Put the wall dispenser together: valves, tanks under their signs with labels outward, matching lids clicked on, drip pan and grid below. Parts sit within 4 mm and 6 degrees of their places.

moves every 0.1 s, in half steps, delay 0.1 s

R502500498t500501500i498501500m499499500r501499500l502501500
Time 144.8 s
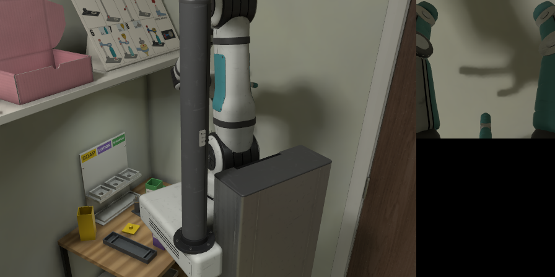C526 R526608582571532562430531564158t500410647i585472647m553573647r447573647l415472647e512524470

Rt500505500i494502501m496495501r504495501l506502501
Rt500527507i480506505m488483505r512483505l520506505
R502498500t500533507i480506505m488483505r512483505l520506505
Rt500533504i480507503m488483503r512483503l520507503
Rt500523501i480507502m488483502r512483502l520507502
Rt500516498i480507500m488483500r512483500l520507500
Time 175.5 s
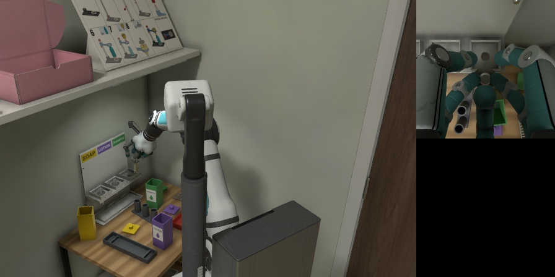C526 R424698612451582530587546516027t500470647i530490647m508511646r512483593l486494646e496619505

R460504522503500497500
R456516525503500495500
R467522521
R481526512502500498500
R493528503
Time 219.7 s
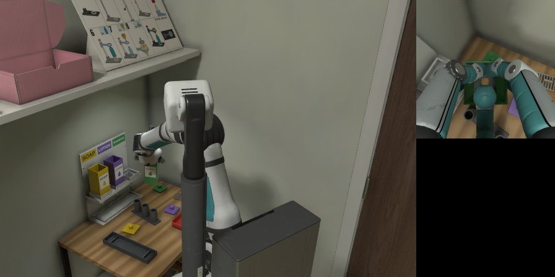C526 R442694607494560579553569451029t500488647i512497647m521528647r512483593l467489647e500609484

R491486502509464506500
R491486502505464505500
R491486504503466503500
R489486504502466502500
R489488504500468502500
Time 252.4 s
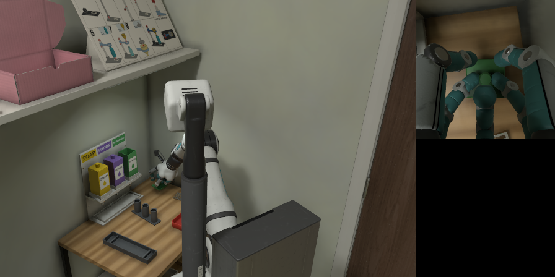C526 R445742637455582536588547504028t500469646i529490646m509512647r512483593l486495647e498638528

R508404455500496500500
R508408446500494500500
R504408446500494500500
R498408446498492500500
R485408449498492500500
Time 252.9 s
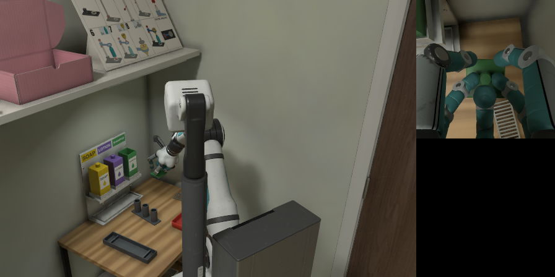C526 R447719626454582535588547507028t500469646i529490646m509512647r512483593l486495647e501625515

R473408455500492500500
R459410462500492500500
R448414468498494500500
R440422474498494500500
R439430480500494500500
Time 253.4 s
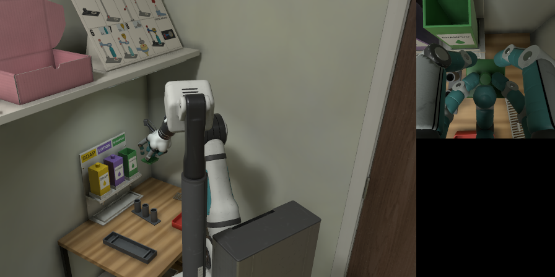C526 R438695614452582531588546513028t500469646i529490646m509512647r512483593l486495647e501616502

R448444486
R463460490500498502500
R483478494500498502500
hold
hold
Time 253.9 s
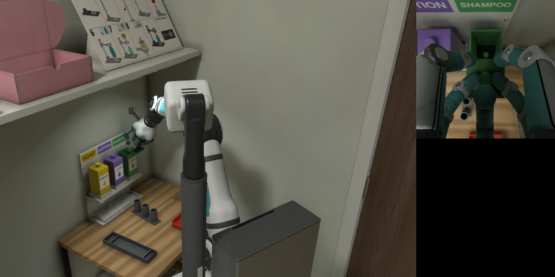C526 R425682611451582529587546516028t500469646i529490646m509512647r512483593l486495647e498616500

hold
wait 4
R485500511
R464500523500498500500
R452502530498498498500
R453502528
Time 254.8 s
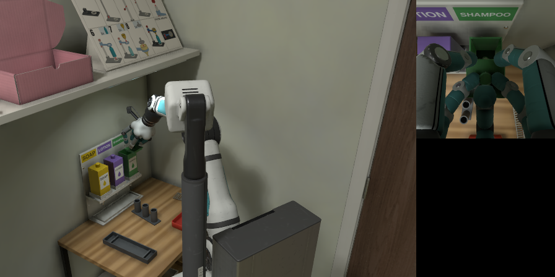C526 R422682613451582529587546516028t500469646i529490646m509512647r512483593l486495647e496618504

R469510520
R486518507
R498522500
R502522498
R507526497
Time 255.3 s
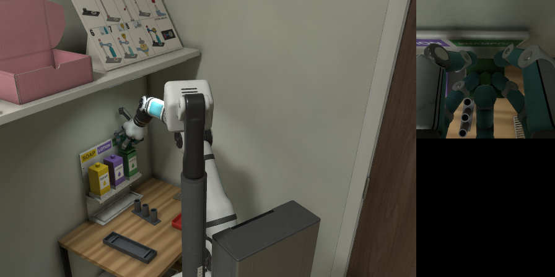C526 R414687618452583528587546516028t500469646i529490646m509512647r512483593l486495647e491624510

R509528496
R510532494m498501500l500503500
R509538496m494505500l497507500
R507538497m490510501l494513501
R504530499m491511503l493512503
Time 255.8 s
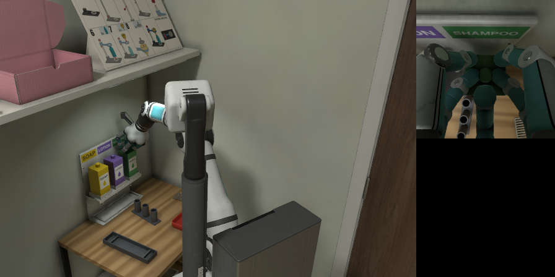C526 R416690617451582530587547517028t500469646i529490646m514505645r512483593l490488645e492623509

R500516500m492512504
R495502503l494512503
R493492505
R495488503
R500492502498500500500m498500499l501502499
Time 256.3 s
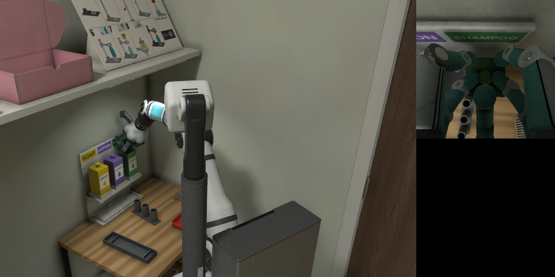C526 R414688618451582529587546516029t500469646i529490646m509513648r512483593l485495648e491624510

Rm498496497l504501497
Rm498492495l507499495
Rm497491494l508500495
Rm495490494l509501495
Rm493492495l509504495
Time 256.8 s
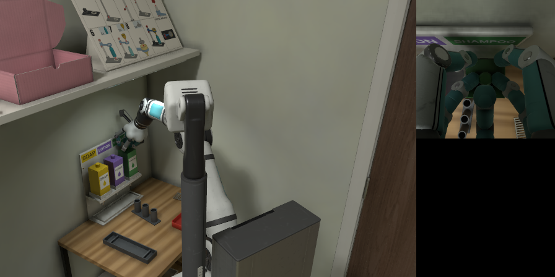C526 R414688618451583528587546516028t500469646i529490646m511510646r512483593l486493646e491624510

R500494498
hold
hold
hold
Rm504505500l495498500
Rm505507500l492497500
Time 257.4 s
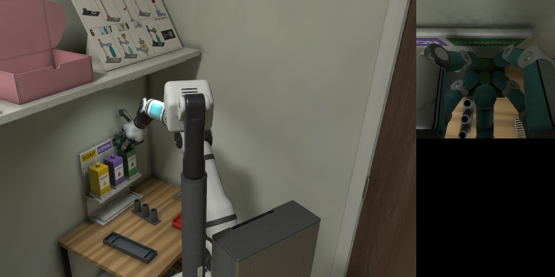C526 R414688618451583528587546516028t500469646i529490646m511509646r512483593l486492646e491624510

Rm505507500l492497500
Rm505508500l491498500
Rm501505500l496501500
Rm499503501l499502501
hold
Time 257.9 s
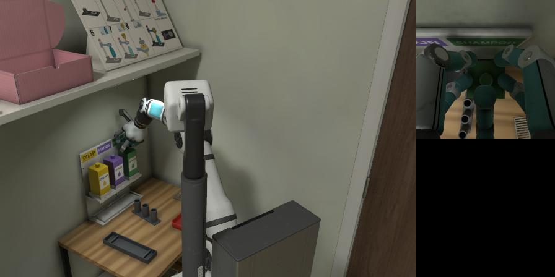C526 R414688618451583528587546516035t500469646i529490646m516519646r512483593l476490646e491624510

Rl501502501
Rl500501500
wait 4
R502500498
hold
hold
hold
R512480490
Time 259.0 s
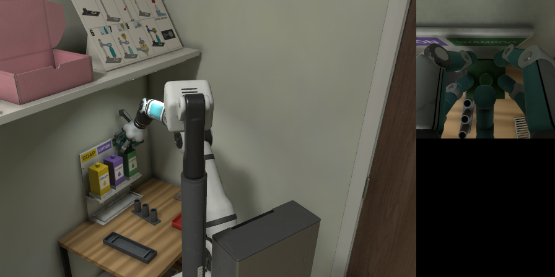C526 R414688618451583528587546516035t500469646i529490646m515520647r512483593l477492647e491624510

R525466479
R541478456500502498500
R549506437498504498500
R550536433497506497500
R544560440497506495500
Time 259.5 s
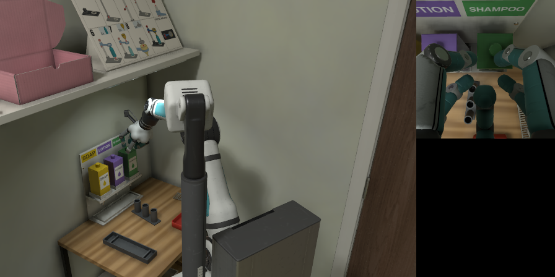C526 R424687606453583529588545513035t500469646i529490646m515520647r512483593l477492647e498615498

R538574447497506495500
R538576451497506495500
R538576451497508495500
R538576449495508495500
R536576449495506495500
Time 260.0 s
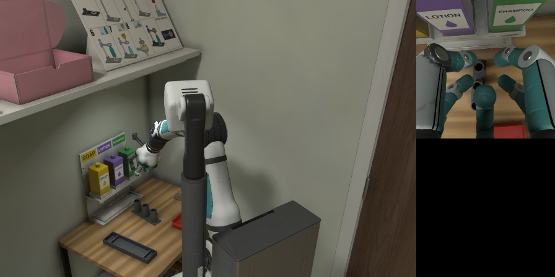C526 R434709592459586530591542506035t500469646i529490646m515520647r512483593l477492647e501611491

R536576451497506495500
R535572452499506496500
R535568454499506496500
R526554465498504498500
R518536475498502498500
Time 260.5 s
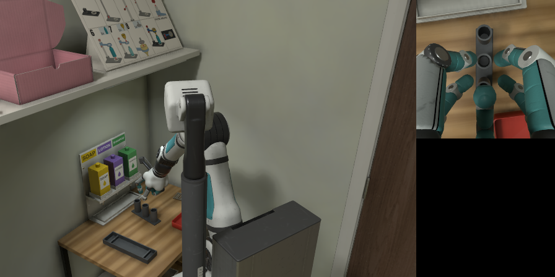C526 R442728580463588530592538501035t500469646i529490646m515520647r512483593l477492647e502610489

R511518486
hold
hold
hold
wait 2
Rm502503500l496499500
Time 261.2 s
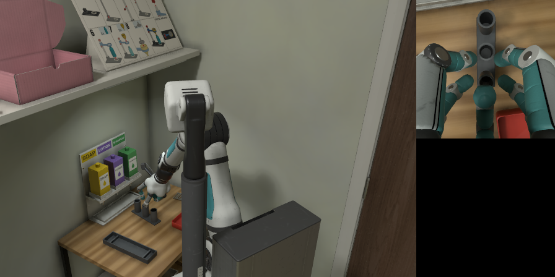C526 R444730579464588530593538500035t500469646i529490646m515520647r512483593l477492647e502610489

hold
hold
hold
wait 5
R490510510
R477522521
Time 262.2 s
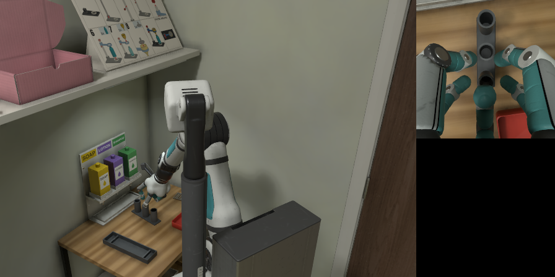C526 R443730579464588530593538500037t500469646i529490646m517523647r512483593l473491647e502610489

R469532528
R470534526
R478536518
R490532510
R497518503
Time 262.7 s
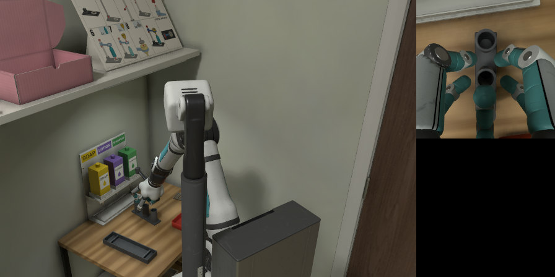C526 R436740585464589530593538500037t500469646i529490646m517523647r512483593l473491647e496616499

R500504500
hold
R502498498
Rm495493501l509503500
Rl508503501
Rm494493500l508503500
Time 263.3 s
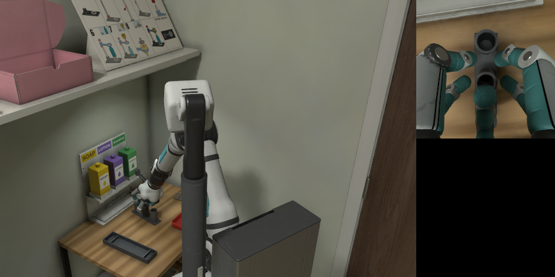C526 R436741585464588530593538500036t500469646i529490646m516522647r512483593l474492647e494617501

Rm495494499l506502499
Rm492490497l509503498
Rm491489495l511504497
Rm489488493l512505496
Rm487487491l514508493
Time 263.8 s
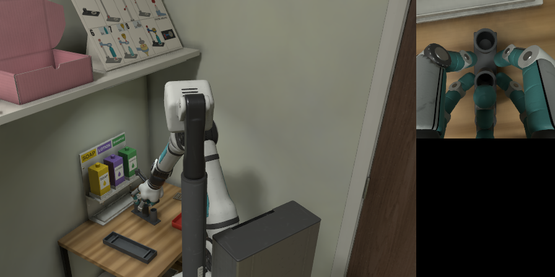C526 R436741585464588530593538500032t500469646i529490646m513515649r512483593l481492649e495617501

Rm486488491l516510491
Rm485489491l515512491
hold
hold
R505476503
R511456515
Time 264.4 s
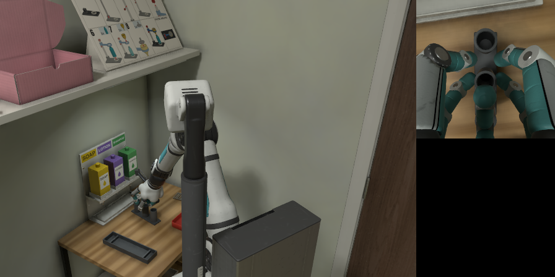C526 R436741585464588530593538500031t500469646i529490646m512515649r512483593l481493649e495617500

R529462545
R547484576
R556496590
R553498585
R544496567
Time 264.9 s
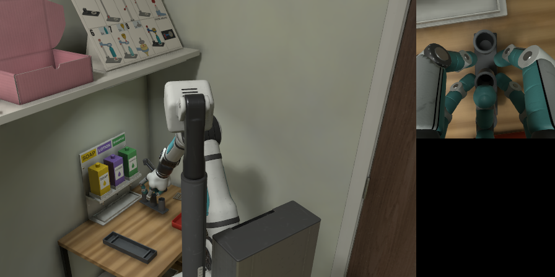C526 R444736600464588530593538500032t500469646i529490646m512516649r512483593l480494649e498619506

R533496546
R518496522
R505496507
hold
hold
